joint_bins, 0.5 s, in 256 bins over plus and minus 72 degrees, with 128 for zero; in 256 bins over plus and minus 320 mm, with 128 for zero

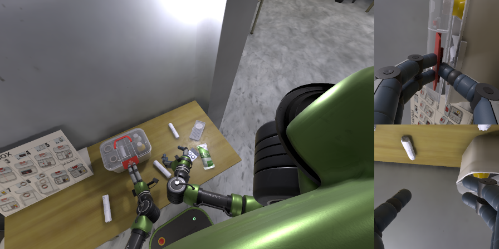R joints -45 -26 114 -70 -88 -29, 417 -150 172, 82 -3 -58, -7 99 -14, 63, tips 0 -41 146, 12 40 147, -12 40 147. L joints -46 -18 89 -60 -42 81, 469 48 131, 99 -3 10, 10 0 -99, 0, tips 0 9 145, 12 -7 147, -12 -7 147. Torso joints 704. Base. Camera 91 -36 947, 47 -28 -84, -51 -86 0

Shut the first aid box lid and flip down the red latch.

128 128 128 128 128 128 129 128 128 128 128 128 128 128 128 128 128 130 121 119 130 138 0 128 128 128 128 128 128 128 128 128 128 128 128 128
